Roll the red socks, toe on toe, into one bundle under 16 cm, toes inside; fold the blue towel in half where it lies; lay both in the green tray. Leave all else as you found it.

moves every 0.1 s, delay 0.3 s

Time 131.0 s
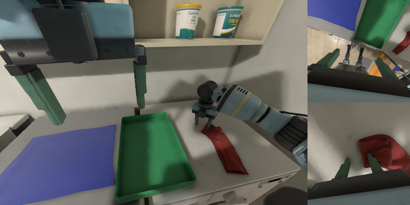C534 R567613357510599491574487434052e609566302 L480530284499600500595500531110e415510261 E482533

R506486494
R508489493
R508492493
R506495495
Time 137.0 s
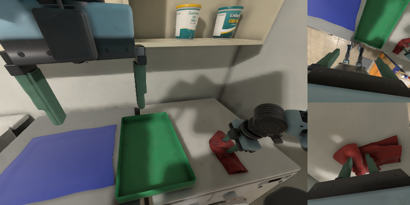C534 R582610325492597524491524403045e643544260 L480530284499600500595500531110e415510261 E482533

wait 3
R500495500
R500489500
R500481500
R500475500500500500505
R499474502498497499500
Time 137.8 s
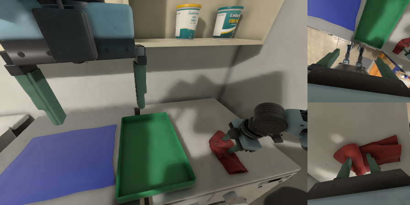C534 R582609325492597524491524403045e643544260 L480530284499600500595500531110e415510261 E482533

R498477506495492497509
R496483512491484495500
R495491518486476492503
R494497522483470490500e470531555
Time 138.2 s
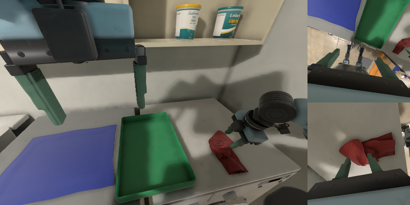C534 R582600325492597523493523403050e643544260 L480530284499600500595500531110e415510262 E482533

R494500523482469490500e465524553
R495499518486476492500e469517540
R497500511491484495500e478509525
R500501505496492497500e490500512
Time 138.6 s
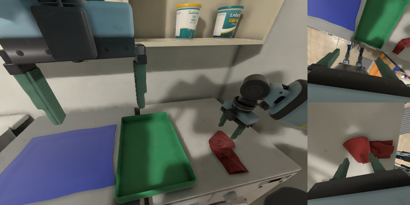C534 R580595332497600503526503404060e635554277 L480530284499600500595501531110e415510261 E482533

Re497498504
R500500500500500499500
R499500500500500500500
R500503501
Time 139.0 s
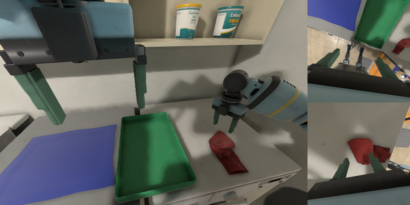C534 R579595337507599488550486415060e626558289 L480530284499600500595500531110e415509261 E482533

R502513502500499500500
R503526503500497500500
R504532503500497500500
R504532503500497500500
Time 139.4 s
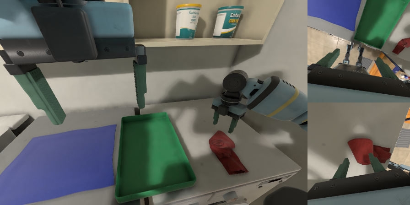C534 R578595338507599488550486415060e626558289 L480530284499600500595500531110e416510261 E482533

R503528502500497500500
R502523502
R502517502500499500500
R501512501500499500500
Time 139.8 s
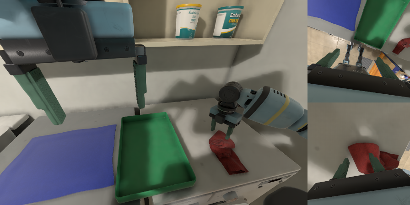C534 R580609339508599488554486417060e627561288 L480530284499600500595500531110e415510261 E482533

hold
R501505501
R501504501
hold
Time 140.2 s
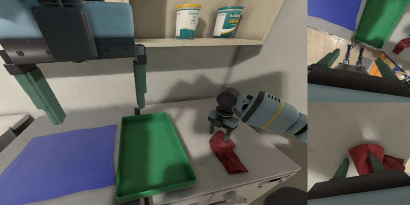C534 R581614340508599488556486418060e627564288 L480530284500600500595500531110e416510262 E482533

R501503500
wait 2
R501503501501500500488
R501503500
R501503500501500500481
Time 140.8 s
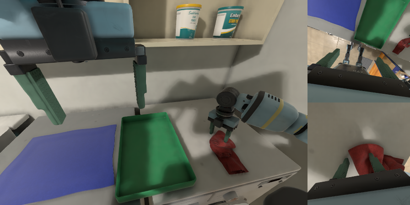C534 R580614339508599487556485418060e626563288 L480530284499600500595500531110e416510262 E482533

R501504500
R501504500501500500490
R501503499501500500490
R500504499501500501490
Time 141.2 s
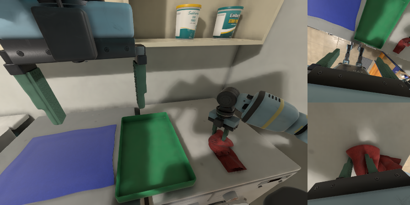C534 R581613339508599487556485418037e626563288 L480530284499600500595500531110e415510262 E482533

R501504499501500501490
R501504499501500500490
R500503499501500500491
R500503499500500500495
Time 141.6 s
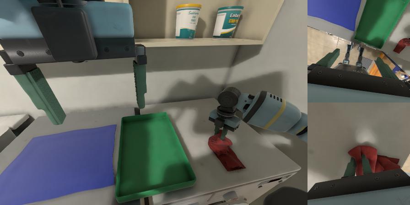C534 R581613339508599488556485418019e627563287 L480530284499600500595500531110e416510262 E482533

R501503499500500500495
R500503499500500500495
hold
hold
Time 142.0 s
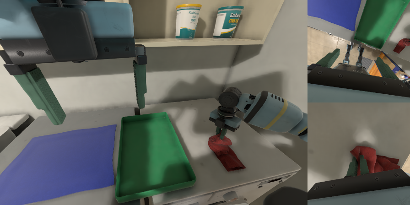C534 R581613338508599488556486419008e628563286 L480530284499600500595500531110e416510262 E482533

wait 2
R500499498501501501500
R500492495501503502500
R500483491503506504500
R499474488505509505500
R499471483508514504500
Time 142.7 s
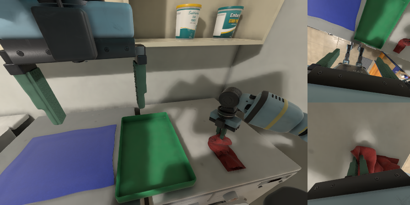C534 R581613338508599489556487418007e628562286 L480530284499600500595500531110e416510261 E482533

R498471478511518503500
R498475474512523502500
R498481471511526501500
R498493467508528502500
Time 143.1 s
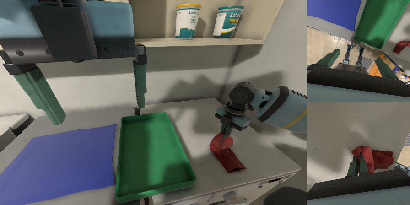C534 R581603333501600496545496411007e634557279 L480530284499600500595500531110e415510261 E482533

R497505466504528504500
R498515469500525504500
R498520473498521504500
R499523479496514504500
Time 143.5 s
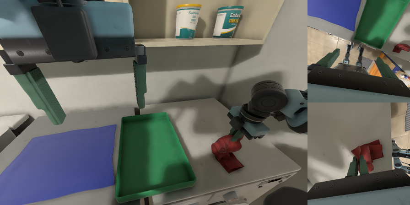C534 R580595323501599511515511402007e641548267 L480530284499600500595500531110e415510261 E482533

R499523483494509503500
R499518489495505502500
R499511494497503501538
R500505497
